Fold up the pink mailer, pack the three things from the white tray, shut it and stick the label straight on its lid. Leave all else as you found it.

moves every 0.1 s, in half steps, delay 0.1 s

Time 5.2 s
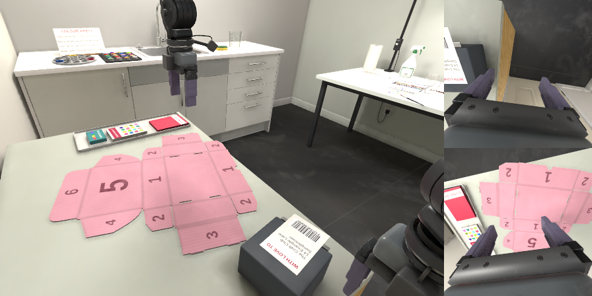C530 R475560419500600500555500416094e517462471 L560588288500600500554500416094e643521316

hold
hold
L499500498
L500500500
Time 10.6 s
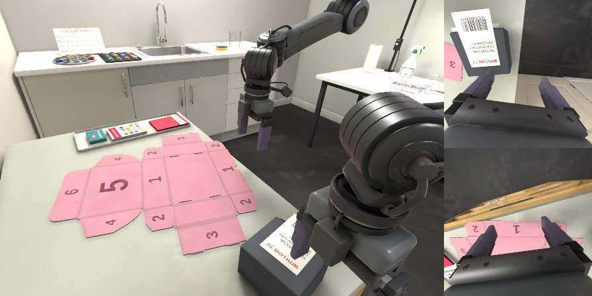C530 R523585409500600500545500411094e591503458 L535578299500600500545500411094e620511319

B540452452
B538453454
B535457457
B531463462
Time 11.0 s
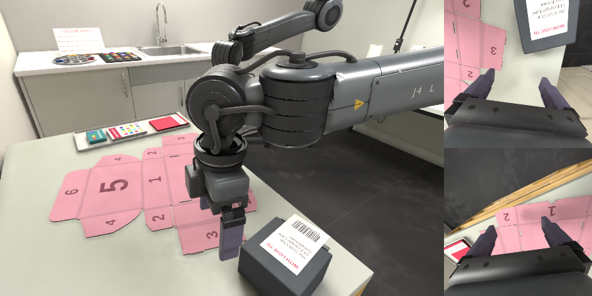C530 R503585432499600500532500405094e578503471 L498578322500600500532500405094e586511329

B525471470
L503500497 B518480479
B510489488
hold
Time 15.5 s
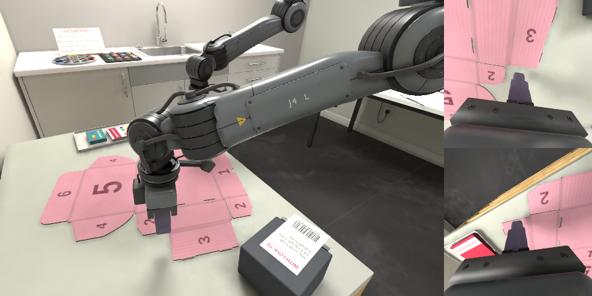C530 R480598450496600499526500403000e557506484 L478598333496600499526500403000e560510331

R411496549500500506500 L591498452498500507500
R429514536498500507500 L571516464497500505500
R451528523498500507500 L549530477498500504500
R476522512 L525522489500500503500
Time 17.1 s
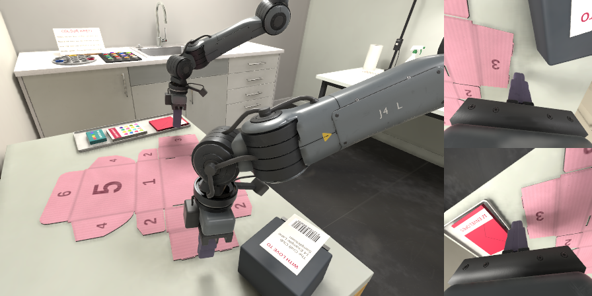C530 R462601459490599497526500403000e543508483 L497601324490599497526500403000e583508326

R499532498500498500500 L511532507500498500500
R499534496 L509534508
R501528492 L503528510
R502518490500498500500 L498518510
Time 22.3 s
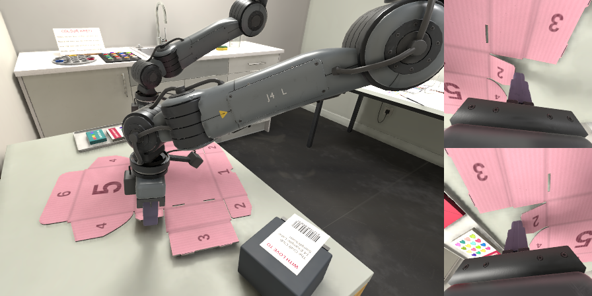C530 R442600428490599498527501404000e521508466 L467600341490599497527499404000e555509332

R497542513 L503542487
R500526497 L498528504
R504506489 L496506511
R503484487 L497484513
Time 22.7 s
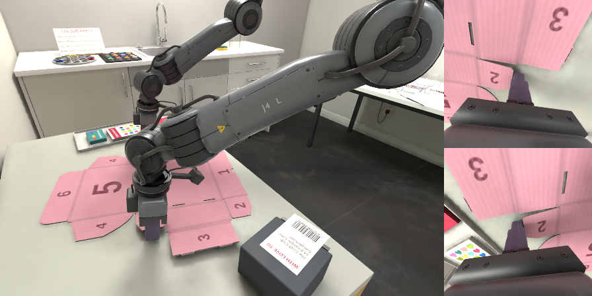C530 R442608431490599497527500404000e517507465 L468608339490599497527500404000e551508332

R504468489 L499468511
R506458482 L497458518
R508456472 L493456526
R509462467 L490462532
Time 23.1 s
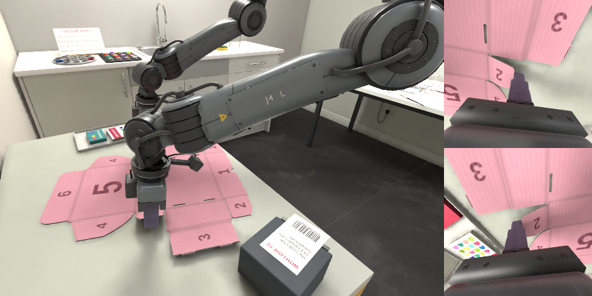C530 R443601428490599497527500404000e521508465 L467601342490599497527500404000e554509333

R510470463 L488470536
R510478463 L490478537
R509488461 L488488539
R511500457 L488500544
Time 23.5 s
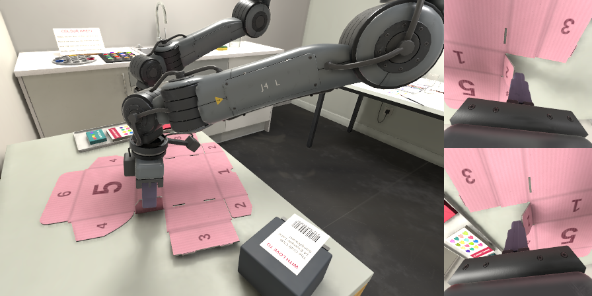C530 R445595420490599497527500404000e523509464 L465595350490599497527500404000e554509335

R513510453 L487510547
R514518452 L487516547
R514522454 L486522546
R512528461 L489528540
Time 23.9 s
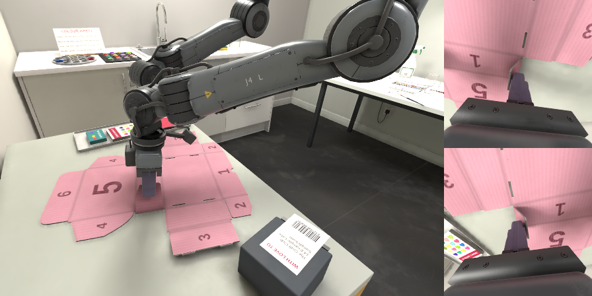C530 R447597411490599497527500404000e522508459 L462597359490599497527500404000e549508339

R510534468 L493534532
R506536479 L495536522
R503534487 L497534513
R502524496 L498524504
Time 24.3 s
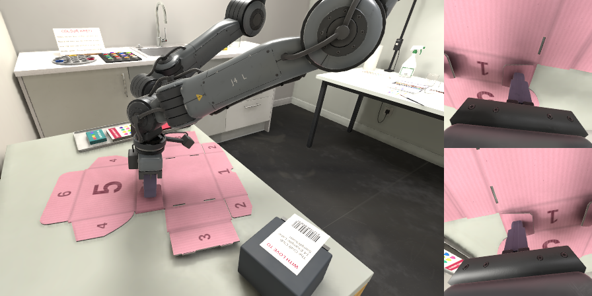C530 R450605403490599497527500404000e518507454 L460605366490599497527500404000e542506344

R502514499 L500514500
hold
L502506499
hold
R501500502 L502500499
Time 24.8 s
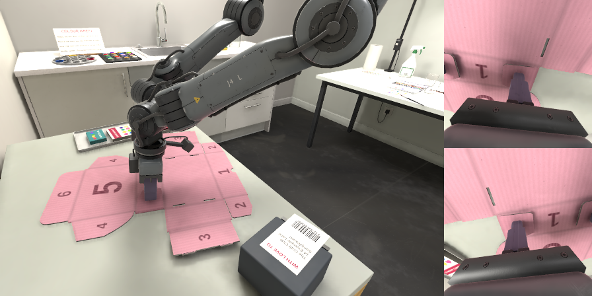C530 R450607403490600497527500404000e517507452 L460607367490599497527500404000e539505345

R499470508 L504470492
R499436517e529512541 L507434484e544516468
R504418530 L520418478
R518418543 L536420472
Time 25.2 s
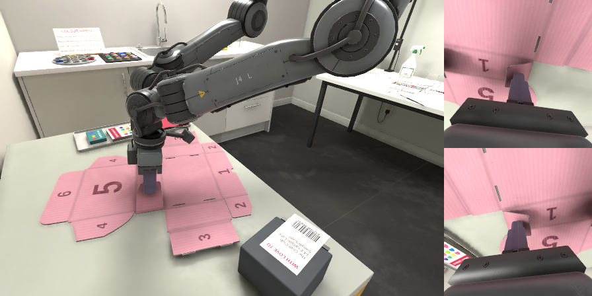C530 R450598405490599497527500404000e520508456 L461598364490599497527500404000e545507342

R543448558 L568448472
R565482571 L593482474
R577500576 L604500475
R577504576 L604504475
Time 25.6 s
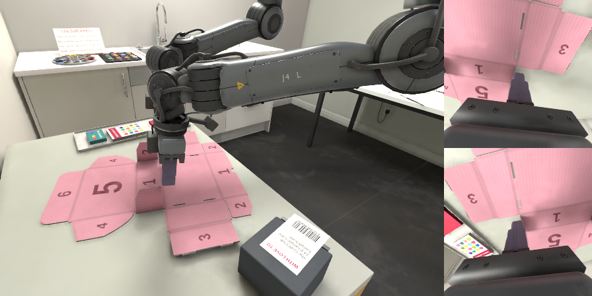C530 R460588419490599497527500404000e535510467 L477589359490599497527500404000e563510335

R573506574 L602504475
R575506573 L602506475
R575506573 L602506475
R575508573 L600510476
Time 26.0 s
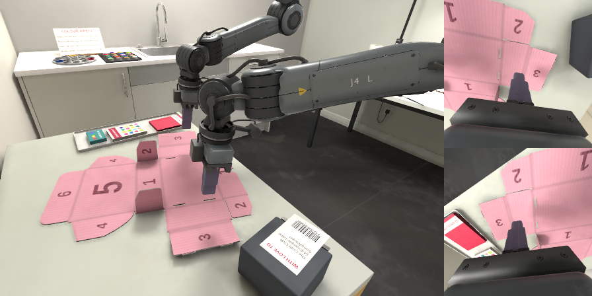C530 R477589435490599497527500404000e553508480 L499589353490599497527500404000e584508328

R567526567 L590526479
R555544556 L577544483
R533556533 L546556490
R512558511 L517558496
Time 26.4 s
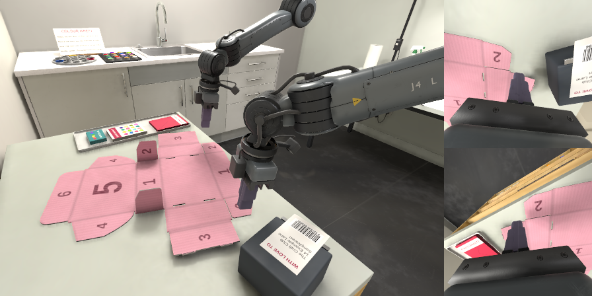C530 R490597449490599497527500404000e565502489 L518597349490599497527500404000e599502321

R498536501 L499536498
hold
hold
R500500500
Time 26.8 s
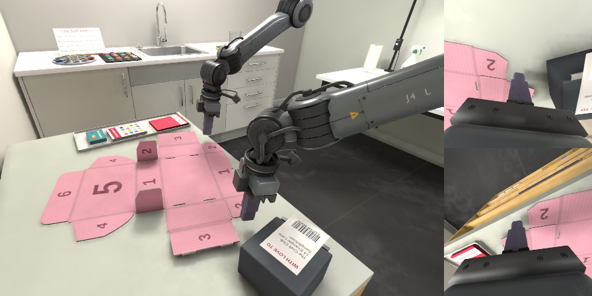C530 R491603449490599497527500404000e563502490 L519603349490599497527500404000e598503322

R499504498 L498504501
R504522492 L499524511
R507540484 L498540520
R507530484 L497530518
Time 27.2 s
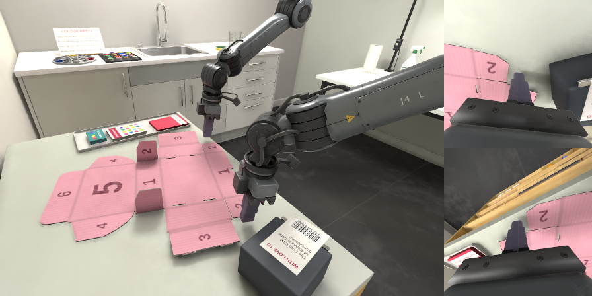C530 R491606448490599497527500404000e562503489 L519607350490599497527500404000e597504323

R503512485 L496510514
R505502488 L495502512
R504502486 L496502511
L498502507
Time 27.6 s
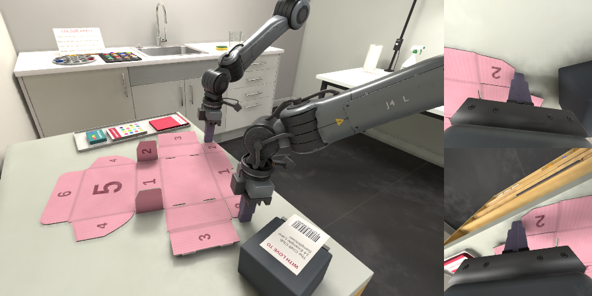C530 R492609445490599498527500404000e560504488 L518609353490599497527500404000e593505325

R504500492 L500500506
R504498492 L500498506
R504494492 L500494506
R504488492 L498486507e502496493
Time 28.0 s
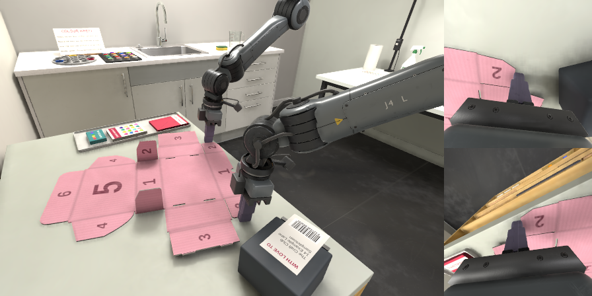C530 R492609445490599498527501404000e560504488 L518609353490599496528499404000e593505325

R502482490 L499480508
R503474487 L497474513
R504468483 L497468515
R506464479 L495464522
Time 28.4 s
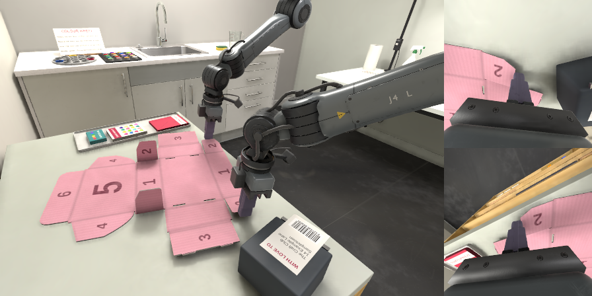C530 R492604444490599498527501404000e562503489 L518604354490599496528499404000e594504323

R506470479 L495470522
R501498502 L500498500
R494528524e493502504 L508526475
R494542524 L508542475
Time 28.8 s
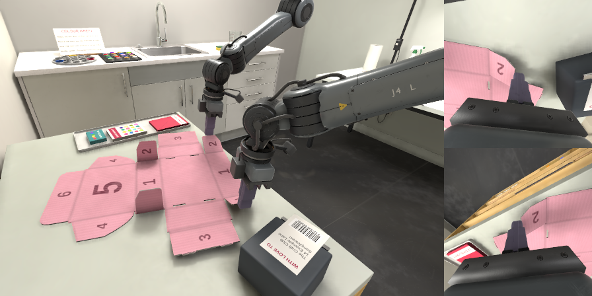C530 R493600443490599498527501404000e563502489 L518600355490599496527499404000e595504322

R496542511 L504544489
R502526496 L498526504
R502506490 L496504511
R504484489 L496484511
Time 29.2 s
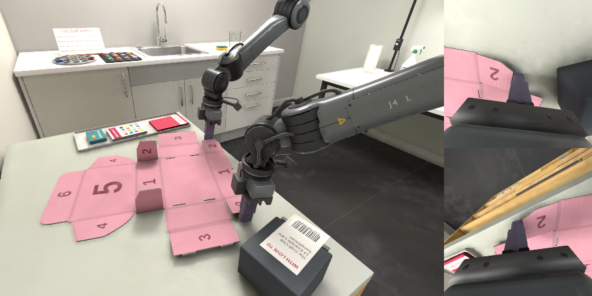C530 R492608445490599497527500404000e560504489 L518608353490599497527500404000e594505324

R504468489 L496468511
R507458481 L495458519
R508456472 L493456526
R509462467 L491462533
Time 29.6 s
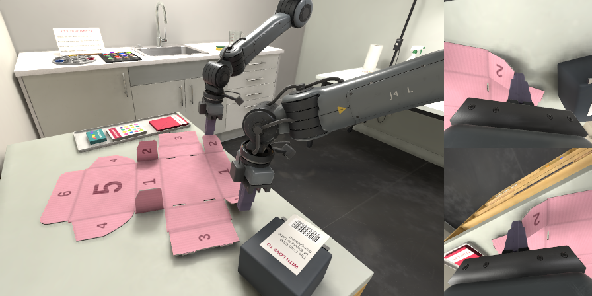C530 R493601442490599497527500404000e562503489 L517601356490599497527500404000e595504323

R509470464 L490470535
R510478463 L488478539
R511486460 L489486540
R512500456 L488498544
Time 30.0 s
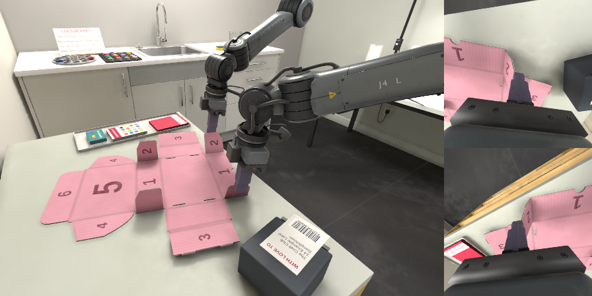C530 R495595434490599497527500404000e563502489 L515595364490599497527500404000e593505323

R513510453 L487510547
R513518453 L486518548
R513522453 L487522547
R512528458 L489528540
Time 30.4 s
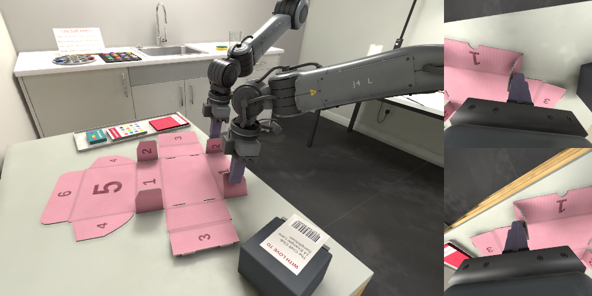C530 R498598424490599497527500404000e559504487 L512597375490599497527500404000e586507327

R510534468 L491534533
R506536479 L494536521
R503534487 L496534511
R503524495 L498524504
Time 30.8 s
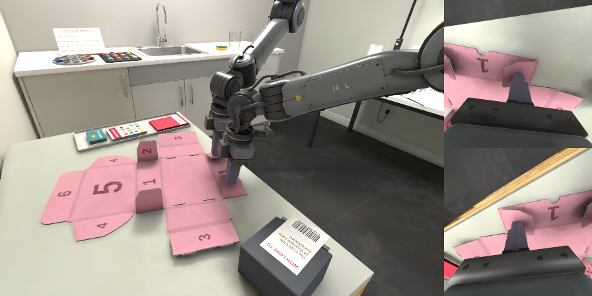C530 R500604418490599497527500404000e555507482 L510604380490599497527500404000e581509334

R502514499 L501514502
hold
L502506499
hold
R500502497 L504504499
R493480485 L515494503498500501500
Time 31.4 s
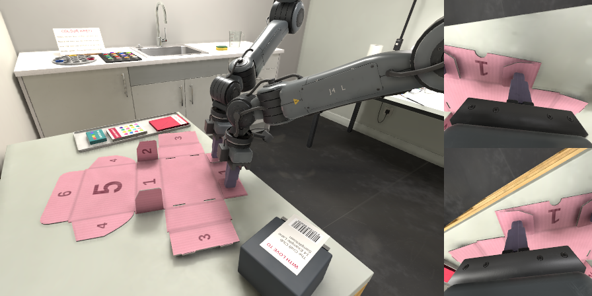C530 R500607417490599497527500404000e555507480 L510607381490599497527500404000e580510335

R482456466498500501500 L531482505498500504500e514496473
R467456442494500502500 L542472506500500506500
R454474426490500501500 L546466505500500506500
R444490421483502501500 L550468507498500504500
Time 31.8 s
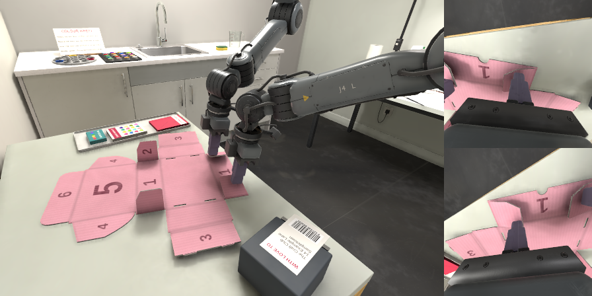C530 R496600410490599495527498404000e553508477 L516603382487599497527500404000e583509331

R443500420477502501500 L551474504497500505500
R446504420474500501500 L542482491497500505500
R447508422474500501500 L525486474500500506500
R461522441476502502500 L506492466500500506500
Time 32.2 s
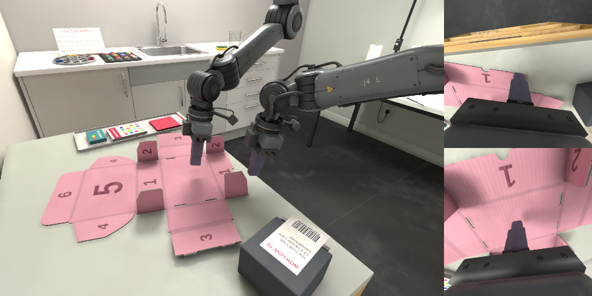C530 R484599392489597480527484405000e549510462 L526597382483598495527500404000e586507323

R478532464479502502500 L497496469498500504500
R491522486486500502500 L496498485
R496506495 L498500494
hold
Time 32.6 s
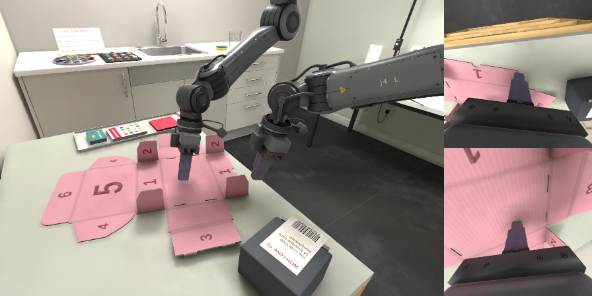C530 R478604383488593465526469409000e544510454 L527596376480598494527500404000e588505318

hold
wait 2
R500502503
hold
R500500503
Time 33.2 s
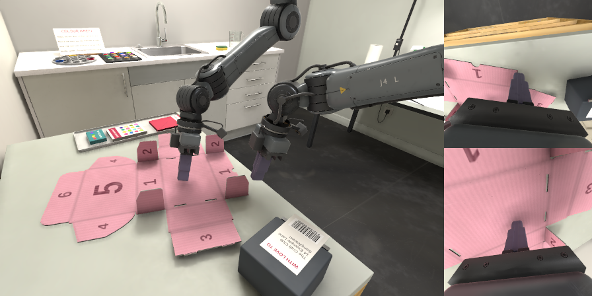C530 R478605383488593465526469409000e544510454 L527596376480598494527500404000e588505318

hold
hold
hold
R503510497 L496502498
R506518498 L493502495
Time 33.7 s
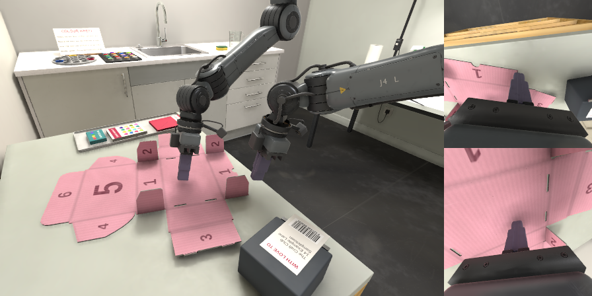C530 R478605383488593465526469409000e545510454 L527596376480598494527500404000e588505318

R504518499 L489500493500498500500
R503516500 L488500495
R503514500 L485498497
R503514500 L483494496
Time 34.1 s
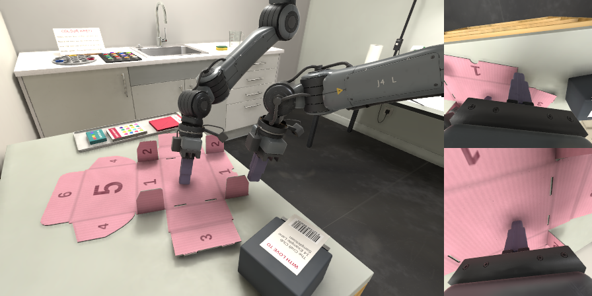C530 R479608383488593465526469409000e543510454 L524596375480598494528500404000e588505318

L478488492
L468482487
L457482484
L449484483
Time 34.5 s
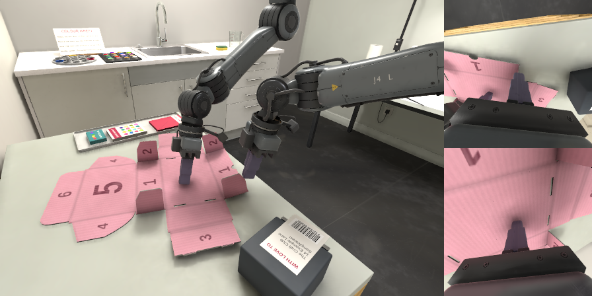C530 R479608383488593465526469409000e543510453 L520593374481598494528500404000e587505318

L445490484
L443496482
L445502481
L448508481
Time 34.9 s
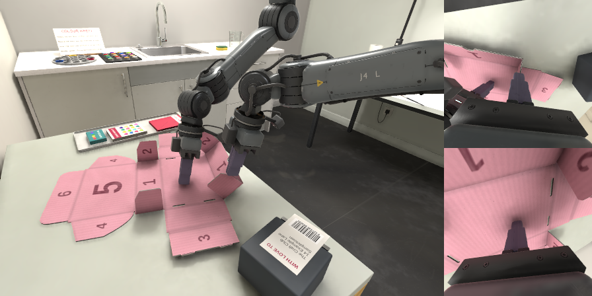C530 R478608383488593465526469409000e543510453 L509590371480598494528500404000e584506319

L455512483
L459518485
L468520487
L477514491
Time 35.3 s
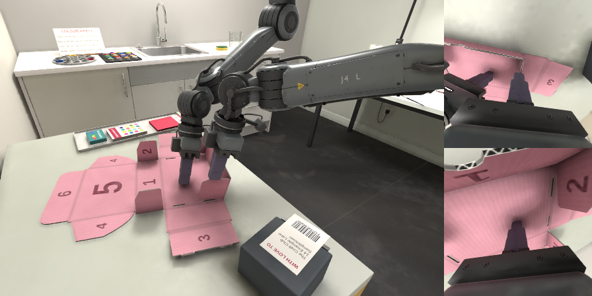C530 R478608383488593465526469409000e543510453 L498591368480598494528500404000e581508324

L471492488500500503500
L455468483498500507500
L430468475498500507500
L414486473497500505500e451506510
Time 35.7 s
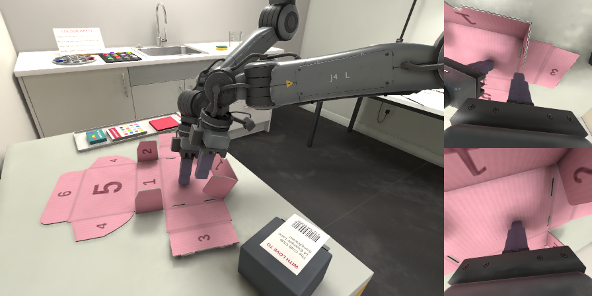C530 R478608383488593465526469409000e543510453 L490587365477597494528500404000e578509325

L407494471497500505500e442504515
L405494470500500506500e442502518
L409496472500500506500e440500519
L409498469498500507500
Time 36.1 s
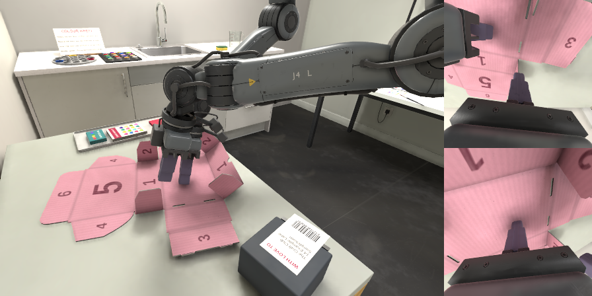C530 R478608383488593465526469409000e543510453 L469586359474596492528500404000e566510328

L413508471498500507500
L421520475498500507500
L452536486500500506500
L482546494500500506500
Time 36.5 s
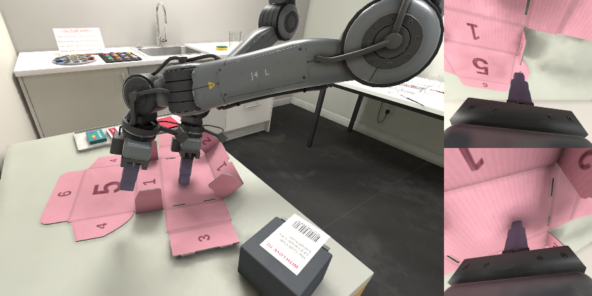C530 R478608383488593465526469409000e543510453 L451589353469595491528500404000e551508332

L500534497
L502512499498500501500
hold
hold
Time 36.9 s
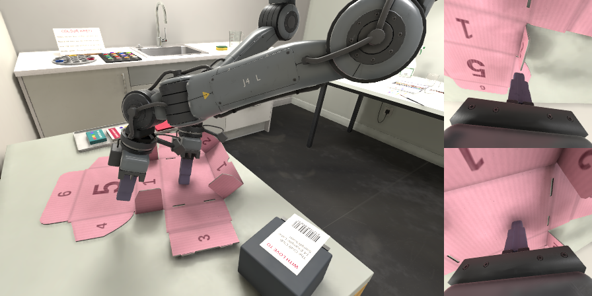C530 R478608383488593465526469409000e543510453 L449595353467594490528500404000e547508334

hold
hold
L504500499
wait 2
L502502499
hold
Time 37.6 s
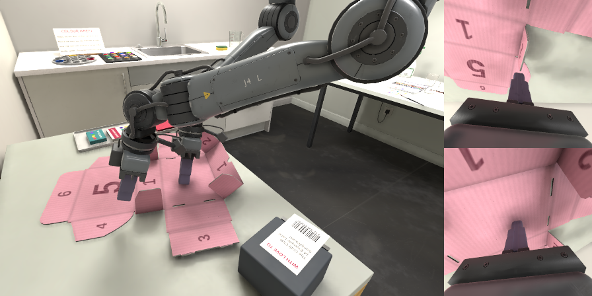C530 R478608383488593465527469409000e543510453 L450595353467594490528500404000e548508333

hold
L512502505500502500500
L521502509500504500500
L522500508
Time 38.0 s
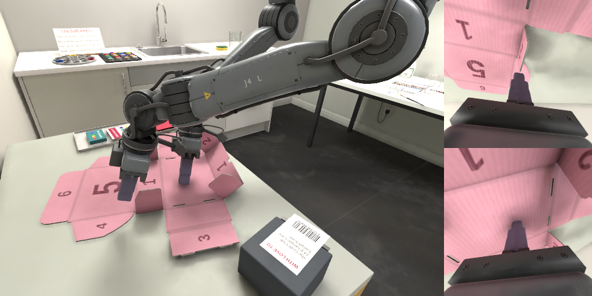C530 R478608383488593465527469409000e543510453 L451595353467594490528500404000e549508333

L517494504
L525490505
L535486507
L543486511
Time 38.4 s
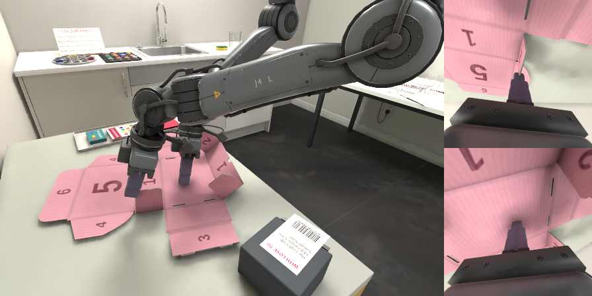C530 R478608383488593465527469409000e543510453 L454593354466594491527500404000e553509332

L548490514
R506514500500500500500 L555498516
L561506517
L563512515
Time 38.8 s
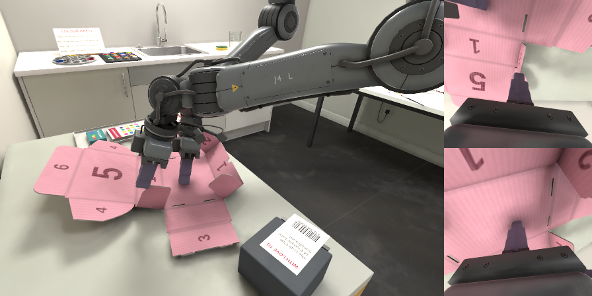C530 R478608383489593465527469409000e543510453 L461588357465593491527500404000e560509329

L560518515
L557526515
L554532515
L547536510
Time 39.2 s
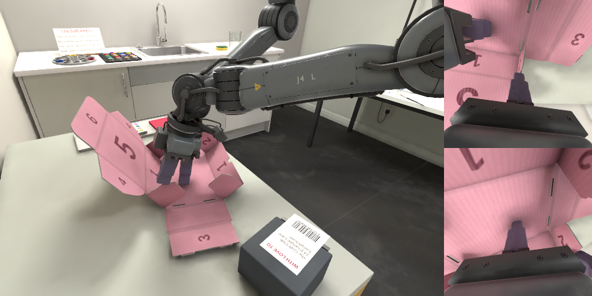C530 R478608383489593465527469409000e543510453 L472588360466594491527500404000e567509326

L536536506
L524530501
R508508504500500500532 L516526500
R516478516503500503500 L507520496
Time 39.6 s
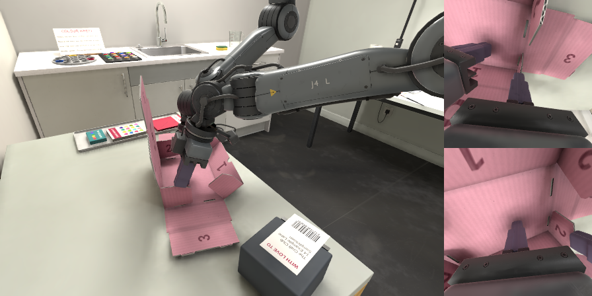C530 R478608383488593465527469409000e543510453 L480593363467594491526500404000e571509326

R526444531504502507500
R521424547506502516500
R515422558508504525500e553488591
R510430570510504528500
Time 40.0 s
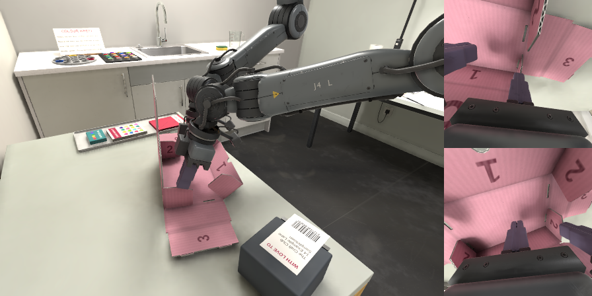C530 R482597389482593467528473408008e553510463 L481594363466594491526500404000e572509326

R506440581509504529500
R499454589508504528500
R496470595510506528500
R491502586509506529500
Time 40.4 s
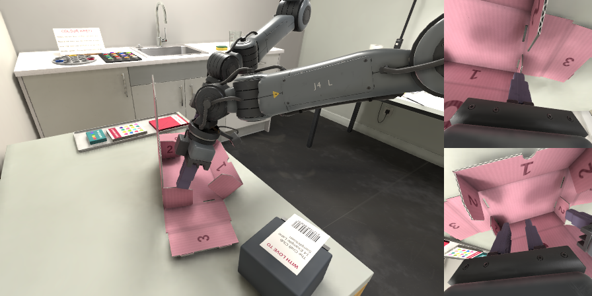C530 R483584407462589474529485405032e561505484 L481594363466594491527500404000e572509326

R490538571509504529500
R486570543509504524500
R485586513507504518500
R482580494503502510500
